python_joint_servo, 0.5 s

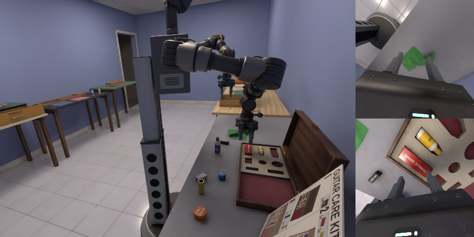R joints 77 19 -112 104 -66 -19 -40, 427 -131 89, 1 2 -100, 56 -83 -1, 56. L joints 109 40 -125 132 -64 -4 101, 400 281 252, 0 0 -100, 97 26 0, 59. Torso joints 893. Base. Camera 125 -1067 546, -7 95 -32, 100 5 -6
right.servo_j([1.344, 0.324, -1.953, 1.821, -1.153, -0.330, -0.696])
right.gripper.move(0.056)
left.servo_j([1.904, 0.706, -2.180, 2.298, -1.115, -0.063, 1.763])
left.gripper.move(0.059)
torso.move(0.893)
base.move(0.000, 0.000, 0.000)

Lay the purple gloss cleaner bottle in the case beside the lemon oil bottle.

right.servo_j([1.351, 0.200, -2.017, 1.555, -1.238, 0.279, -0.344])
left.servo_j([1.903, 0.704, -2.180, 2.298, -1.114, -0.063, 1.765])
